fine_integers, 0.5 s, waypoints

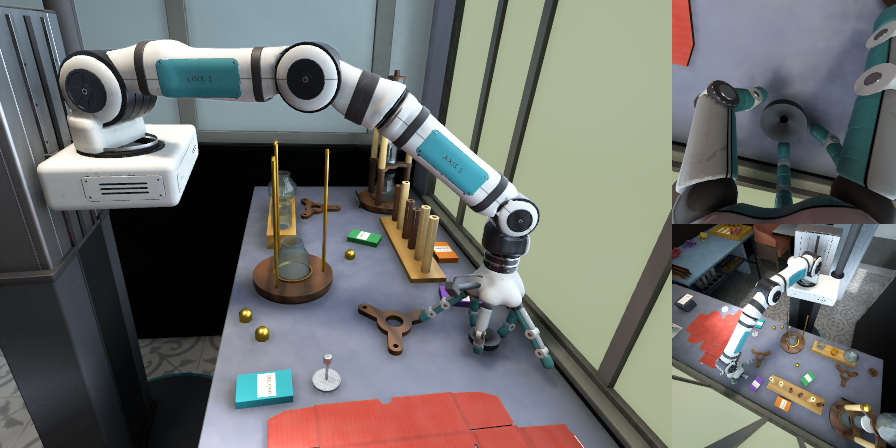R 721 -257 22, -3 -8 -100, 71 70 -8, 72, tips 0 -44 147, 113 -36 129, 26 36 147, -26 36 147, -112 -36 129. Base. Camera 298 -767 531, 20 88 -43, 98 -20 4
72118,-25689,2208,11996,28922,-1364,7241,0,-4392,14694,11268,-3646,12928,2637,3565,14672,-2638,3566,14677,-11249,-3639,12942,0,0,0

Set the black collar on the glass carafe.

72140,-25758,2074,11983,28913,-1364,6054,0,-3637,14694,11228,-3626,12972,2237,3054,14672,-2239,3056,14677,-11202,-3617,12994,-8,2,-1
